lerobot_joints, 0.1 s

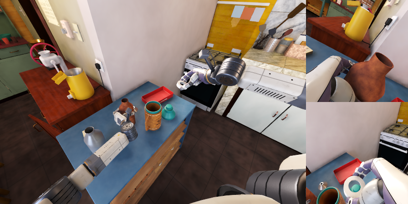R joints 106 89 -102 124 62 -49 94, 534 -345 1132, 36 53 -77, 82 -57 0, 44, tips 16 16 124, 24 75 125, 7 76 125, -10 43 56, -22 42 51. L joints 40 2 -66 68 -33 -63 158, 689 -58 893, 75 -51 -42, -56 -83 0, 96, tips 16 9 124, 21 -102 126, 5 -103 126, -12 -103 122, -28 -101 104. Torso joints 753. Base. Head -21 43. Camera 128 -30 1470, 68 -26 -68, -36 -93 0
{"right_j1.pos": 105.9, "right_j2.pos": 88.7, "right_j3.pos": -102.4, "right_j4.pos": 123.5, "right_j5.pos": 61.7, "right_j6.pos": -48.7, "right_j7.pos": 94.3, "right_grip.pos": 46, "right_thumb_x.pos": 15.9, "right_thumb_y.pos": 16.2, "right_thumb_z.pos": 124.4, "right_index_x.pos": 24.3, "right_index_y.pos": 75.4, "right_index_z.pos": 125.2, "right_middle_x.pos": 6.9, "right_middle_y.pos": 75.8, "right_middle_z.pos": 125.0, "right_ring_x.pos": -9.9, "right_ring_y.pos": 42.6, "right_ring_z.pos": 55.8, "right_little_x.pos": -21.8, "right_little_y.pos": 41.5, "right_little_z.pos": 50.9, "left_j1.pos": 39.9, "left_j2.pos": 1.9, "left_j3.pos": -65.7, "left_j4.pos": 68.3, "left_j5.pos": -32.9, "left_j6.pos": -62.8, "left_j7.pos": 157.7, "left_grip.pos": 100, "left_thumb_x.pos": 15.7, "left_thumb_y.pos": 8.8, "left_thumb_z.pos": 123.9, "left_index_x.pos": 21.1, "left_index_y.pos": -101.8, "left_index_z.pos": 125.5, "left_middle_x.pos": 4.8, "left_middle_y.pos": -103.4, "left_middle_z.pos": 125.9, "left_ring_x.pos": -12.4, "left_ring_y.pos": -103.1, "left_ring_z.pos": 122.1, "left_little_x.pos": -28.1, "left_little_y.pos": -100.9, "left_little_z.pos": 104.2, "t1.pos": 752.9, "forward.pos": 0.0, "left.pos": 0.0, "turn_left.pos": 0.0, "pan.pos": -21.1, "tilt.pos": 42.8}

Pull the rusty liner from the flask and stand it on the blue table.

{"right_j1.pos": 106.0, "right_j2.pos": 88.7, "right_j3.pos": -102.4, "right_j4.pos": 123.6, "right_j5.pos": 61.6, "right_j6.pos": -48.8, "right_j7.pos": 94.4, "right_grip.pos": 31, "right_thumb_x.pos": 18.3, "right_thumb_y.pos": 43.5, "right_thumb_z.pos": 118.2, "right_index_x.pos": 22.5, "right_index_y.pos": 61.8, "right_index_z.pos": 122.4, "right_middle_x.pos": 6.6, "right_middle_y.pos": 62.9, "right_middle_z.pos": 121.2, "right_ring_x.pos": -10.1, "right_ring_y.pos": 42.1, "right_ring_z.pos": 56.3, "right_little_x.pos": -21.1, "right_little_y.pos": 40.7, "right_little_z.pos": 51.5, "left_j1.pos": 38.9, "left_j2.pos": 4.0, "left_j3.pos": -65.4, "left_j4.pos": 72.7, "left_j5.pos": -32.4, "left_j6.pos": -64.2, "left_j7.pos": 156.2, "left_grip.pos": 100, "left_thumb_x.pos": 15.1, "left_thumb_y.pos": 13.5, "left_thumb_z.pos": 122.7, "left_index_x.pos": 21.0, "left_index_y.pos": -106.4, "left_index_z.pos": 124.1, "left_middle_x.pos": 4.8, "left_middle_y.pos": -106.5, "left_middle_z.pos": 125.7, "left_ring_x.pos": -12.4, "left_ring_y.pos": -106.4, "left_ring_z.pos": 121.9, "left_little_x.pos": -28.4, "left_little_y.pos": -104.4, "left_little_z.pos": 102.3, "t1.pos": 753.0, "forward.pos": 0.0, "left.pos": 0.0, "turn_left.pos": 0.0, "pan.pos": -21.0, "tilt.pos": 42.8}
